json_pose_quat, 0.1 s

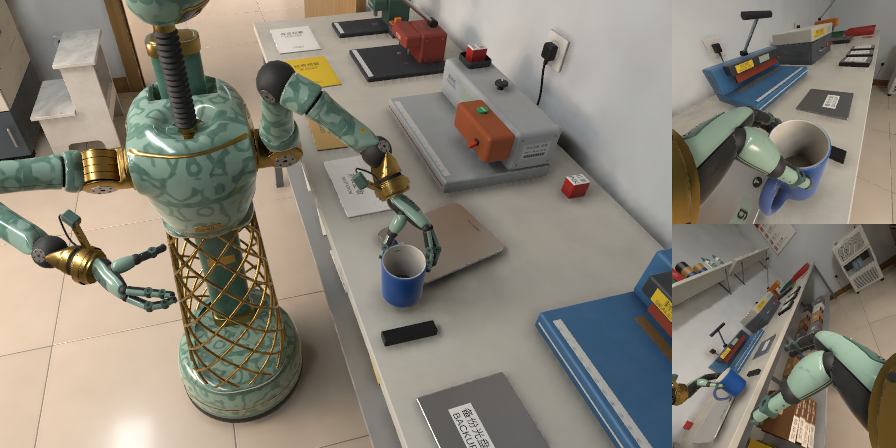R 374 -66 137, -10 99 -6, 98 8 -18, 81, tips 13 -10 103, 18 89 104, 3 90 105. L 422 345 108, 47 -33 -82, -58 -81 0, 69, tips 11 0 106, 18 -82 105, 3 -81 106. Camera 993 68 775, -71 18 -68, 25 97 0
{"right": {"position": [0.374, -0.066, 0.137], "rotation": [0.546, -0.537, -0.493, -0.413], "gripper": 0.081, "thumb": [0.013, -0.010, 0.103], "index": [0.018, 0.089, 0.104], "middle": [0.003, 0.090, 0.105]}, "left": {"position": [0.422, 0.345, 0.108], "rotation": [0.090, 0.908, -0.292, 0.285], "gripper": 0.069, "thumb": [0.011, 0.000, 0.106], "index": [0.018, -0.082, 0.105], "middle": [0.003, -0.081, 0.106]}}

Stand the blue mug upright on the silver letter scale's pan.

{"right": {"position": [0.374, -0.067, 0.138], "rotation": [0.545, -0.537, -0.494, -0.413]}, "left": {"position": [0.402, 0.370, 0.121], "rotation": [0.085, 0.914, -0.274, 0.287], "gripper": 0.054, "thumb": [0.015, -0.032, 0.104], "index": [0.017, -0.054, 0.104], "middle": [0.003, -0.070, 0.105]}}
